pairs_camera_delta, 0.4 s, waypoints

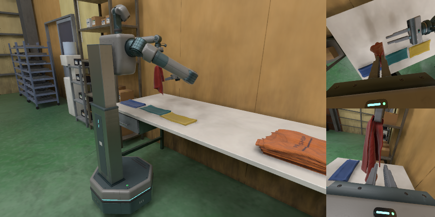R 42 -303 1987, -66 9 75, 72 -21 66, 22. L -42 -453 1986, 5 99 14, 53 9 -85, 6. Base. Camera 1356, -1 -96 -30

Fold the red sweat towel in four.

R: position x=-25 y=+2 z=+27 rotation rx=+0.0 ry=+0.1 rz=-0.1 | L: position x=-1 y=+0 z=-1 rotation rx=+0.0 ry=+0.1 rz=+0.0 grip=-1 | base forward=-1 left=+1 turn_left=+0.0
